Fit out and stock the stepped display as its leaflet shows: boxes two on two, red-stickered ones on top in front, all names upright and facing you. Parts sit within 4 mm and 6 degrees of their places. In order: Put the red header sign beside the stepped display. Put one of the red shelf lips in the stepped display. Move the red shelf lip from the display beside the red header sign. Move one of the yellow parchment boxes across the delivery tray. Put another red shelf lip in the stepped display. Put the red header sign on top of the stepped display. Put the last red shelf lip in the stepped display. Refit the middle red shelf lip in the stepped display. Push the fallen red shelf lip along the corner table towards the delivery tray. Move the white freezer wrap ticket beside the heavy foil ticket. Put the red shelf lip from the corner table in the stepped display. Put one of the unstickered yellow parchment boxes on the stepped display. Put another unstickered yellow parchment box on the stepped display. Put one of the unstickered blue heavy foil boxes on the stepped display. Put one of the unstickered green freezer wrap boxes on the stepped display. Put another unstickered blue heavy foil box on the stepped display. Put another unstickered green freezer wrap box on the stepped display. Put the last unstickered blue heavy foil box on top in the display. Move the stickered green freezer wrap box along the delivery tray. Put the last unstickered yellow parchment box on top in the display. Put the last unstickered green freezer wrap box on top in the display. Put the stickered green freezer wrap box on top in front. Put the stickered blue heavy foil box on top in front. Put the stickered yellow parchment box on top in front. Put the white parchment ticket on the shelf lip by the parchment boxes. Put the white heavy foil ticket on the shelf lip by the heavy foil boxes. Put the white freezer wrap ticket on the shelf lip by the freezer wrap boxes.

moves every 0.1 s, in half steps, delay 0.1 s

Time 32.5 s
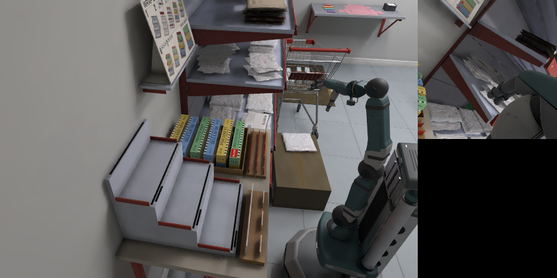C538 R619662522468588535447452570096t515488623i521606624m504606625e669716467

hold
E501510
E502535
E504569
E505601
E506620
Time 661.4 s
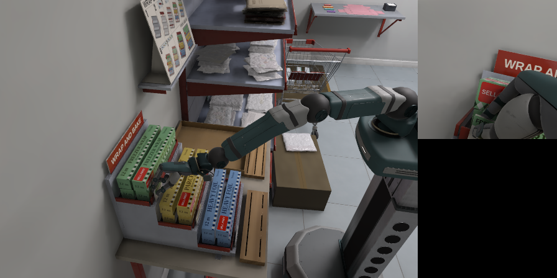C538 R454685411443568455418447524000t515538625i516555626m507545562e585628450

R498502502
R498506500
R496508501
R496508501
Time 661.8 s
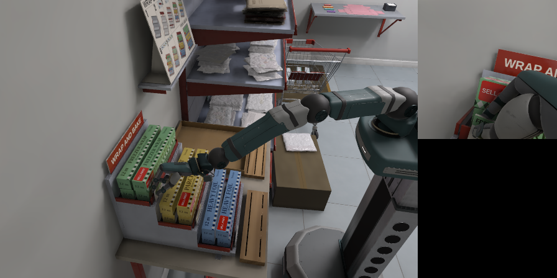C538 R454686411443568454418447524000t515538625i516555626m507545562e585629449

R496508499
R498510498
R496510499
R496508501t499509497i502491497
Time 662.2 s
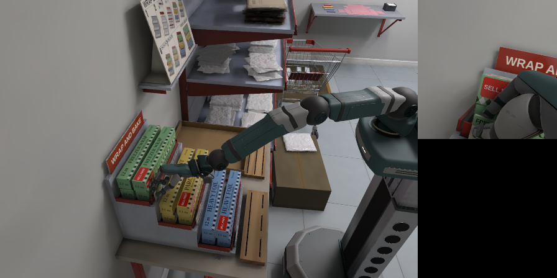C538 R454688411443568454418447524000t515538625i516555626m507545562e584631449

hold
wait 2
Rt501499499i499500500
Rt502498499i499500500
Ri500499500
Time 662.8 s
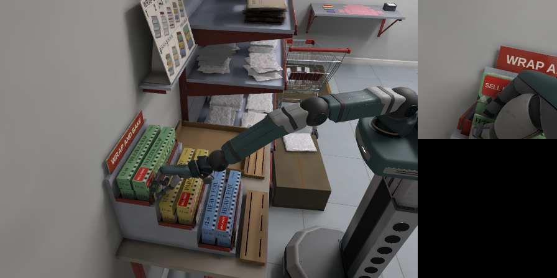C538 R454688411443568454418447524000t516538624i516556626m507545562e584632449

Rt501497500i501499500
R500500500t500495501
Rt499493501
Rt499493501
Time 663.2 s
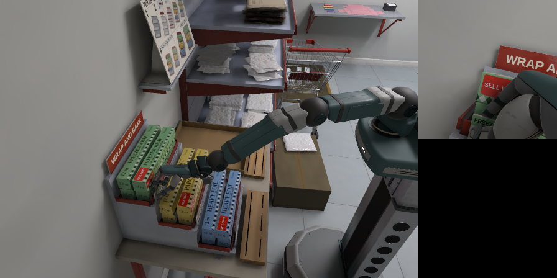C538 R453688411443568454419447524002t517533624i517556626m507545562e584632449

Rt498494501
Rt498495500
Rt498497500
hold
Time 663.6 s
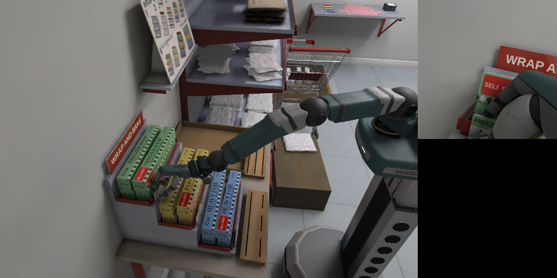C538 R453688411442568454419447524009t515526625i517556626m507545562e584632449

hold
R502486500
R504470499
R516458497t500501500
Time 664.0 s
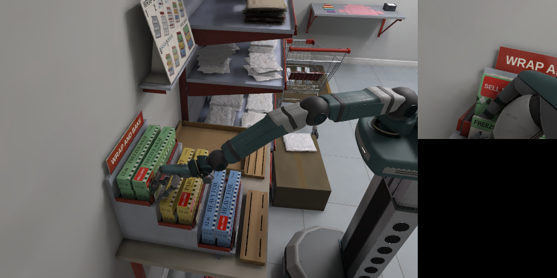C538 R454685411442568454419447524010t514525625i517556626m507545562e585629449

R532460496498498500500
R537464493t499501499
R533474494
R522486496
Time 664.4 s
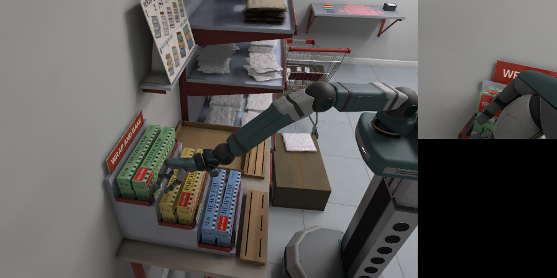C538 R460678410443567453419447523009t514526624i517556626m507545562e587615449

hold
hold
R500500498498500500500
hold
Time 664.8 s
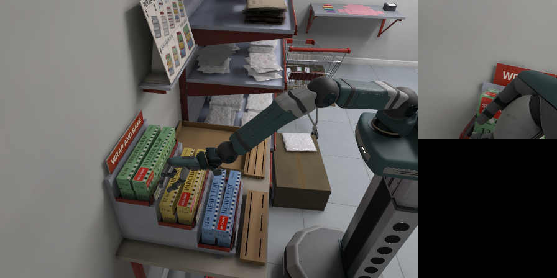C538 R461678410443567453419447524009t514526624i517556626m507545562e587613449

hold
R506484511504500497500t501502500i498509499m500499508
R513468524509502494500t502490500i498522499
R530464549516502487500t501484500i498526499
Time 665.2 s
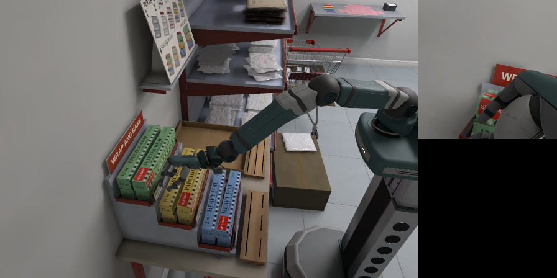C538 R463675412444569455418448523014t514525624i516565625m507544569e589609450

R544474571523502481500
R553482584526502479500i500508500m499500504
R557490587528502476500
R559496586528500474500m500500503
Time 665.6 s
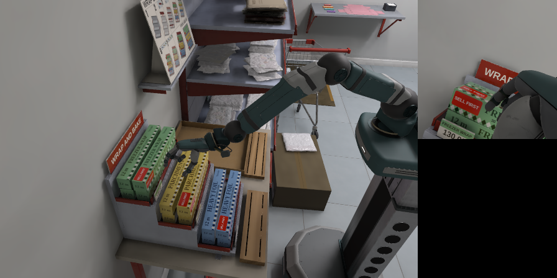C538 R473671428453583468412456516037t515511624i515583625m506544573e595592456

R561496586525500473500
R565498585525498473500
R567500585525496473500
R569500583525496471500
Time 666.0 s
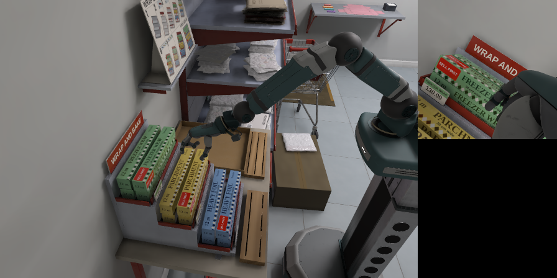C538 R487671446469594484405470508038t515510624i515583625m506544574e602581462

R566500581523496471500
R564500579519496474500
R557502577518496476500
R543502567515496483500
